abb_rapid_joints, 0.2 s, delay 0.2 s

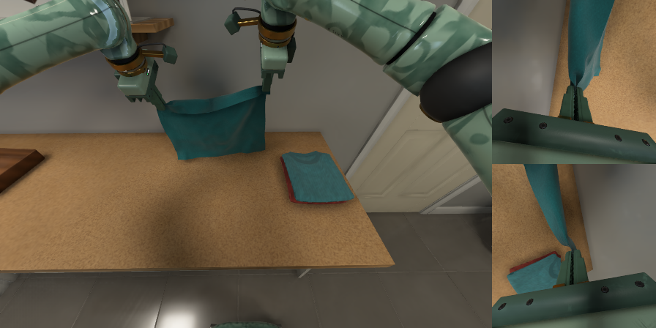R joints 117 12 -77 69 115 -116 4, 649 -53 1099, 42 2 -91, 91 0 42, 3. L joints 116 42 -86 87 114 -104 -11, 642 245 1049, 42 0 -91, -91 -1 -42, 3. Torso joints 231. Base. Head 0 46. Camera 194 0 1266, 70 0 -72, 0 -100 0
T_ROB_R: MoveAbsJ [116.8,11.8,-77.4,68.9,115.4,-116.2,4.1], vmax, fine, tool0;
T_ROB_R: g_MoveTo 2.5;
T_ROB_L: MoveAbsJ [116.0,42.0,-85.8,87.4,114.3,-104.2,-11.2], vmax, fine, tool0;
T_ROB_L: g_MoveTo 3.5;
Set_torso [231.1];
Set_base [0.0,0.0,0.0];
Set_head [0.0,45.8];

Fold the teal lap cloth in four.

T_ROB_R: MoveAbsJ [112.8,14.1,-79.2,74.8,117.3,-115.5,7.7], vmax, fine, tool0;
T_ROB_R: g_MoveTo 3.2;
T_ROB_L: MoveAbsJ [111.9,43.6,-87.4,90.9,114.2,-103.0,-9.7], vmax, fine, tool0;
T_ROB_L: g_MoveTo 3.6;
Set_base [0.0,-0.1,0.0];
